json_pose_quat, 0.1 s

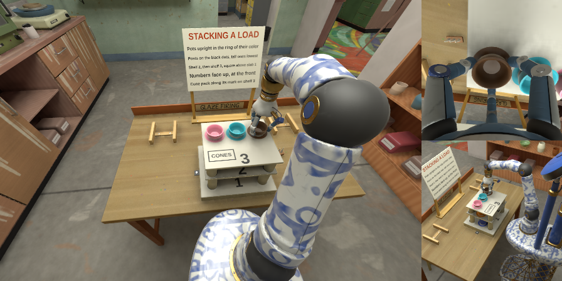R 493 -108 255, 1 0 -100, 30 95 0, 64, tips 0 -40 146, 35 20 146, -34 20 146. Base. Head -6 49. Camera 18 143 738, 66 -7 -75, -10 -99 0
{"arm": {"position": [0.493, -0.108, 0.255], "rotation": [0.003, 0.151, 0.989, -0.001], "gripper": 0.064, "thumb": [0.000, -0.040, 0.146], "index": [0.035, 0.020, 0.146], "middle": [-0.034, 0.020, 0.146]}, "base": [0.000, 0.000, 0.000], "head": [-0.100, 0.849]}

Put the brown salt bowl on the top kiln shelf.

{"arm": {"position": [0.493, -0.108, 0.257], "gripper": 0.066, "thumb": [0.000, -0.042, 0.146], "index": [0.037, 0.021, 0.146], "middle": [-0.036, 0.021, 0.146]}}
